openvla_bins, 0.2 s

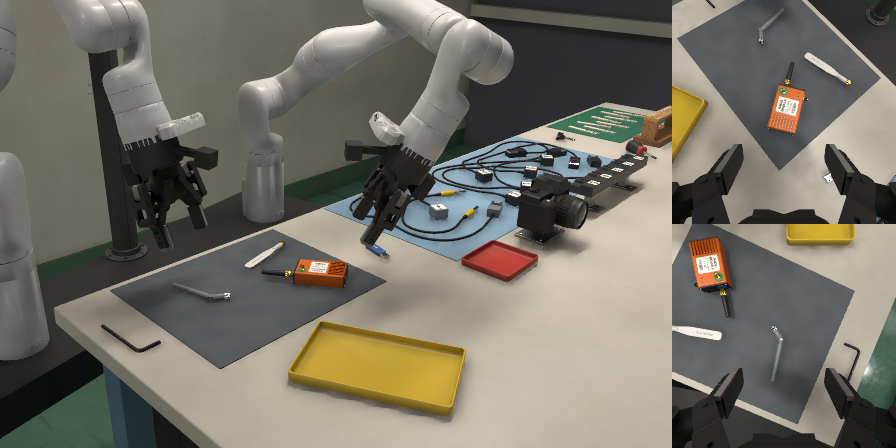R -228 11 973, 27 93 25, -34 34 -88, 85. L 46 1 1034, -51 79 34, -11 -45 89, 85. Camera 520, 2 -91 -41

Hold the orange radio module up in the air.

127 137 141 133 163 139 255 124 138 127 119 164 146 255
